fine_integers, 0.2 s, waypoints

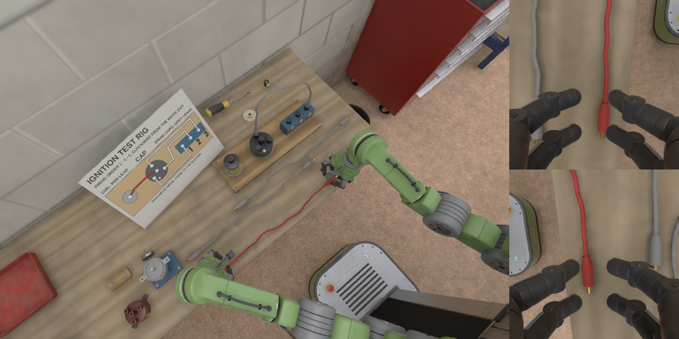R 523 -43 91, 9 13 -99, 100 -4 8, 23, tips 18 -20 146, 18 19 146, -18 19 146, -18 -20 146. L 524 445 96, 8 -18 -98, -100 -5 -7, 23, tips 18 19 147, 18 -20 147, -18 -19 146, -18 19 147. Base. Camera 436 348 1099, 26 -18 -95, -62 -78 -2
52323,-4311,9089,-22336,-21492,-2352,2299,1835,-1975,14642,1842,1923,14648,-1842,1935,14650,-1842,-1959,14642,52357,44530,9623,22060,-21165,2786,2290,1845,1939,14682,1842,-1952,14681,-1842,-1925,14646,-1842,1923,14659,0,0,0

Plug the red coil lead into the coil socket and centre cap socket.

51719,-3898,7006,-21871,-22367,-597,2282,1831,-1965,14639,1842,1916,14652,-1842,1993,14673,-1842,-1952,14647,51568,45816,7277,21512,-22084,1086,2301,1845,1996,14705,1842,-1969,14704,-1842,-1940,14611,-1842,1955,14625,-3,-11,-2
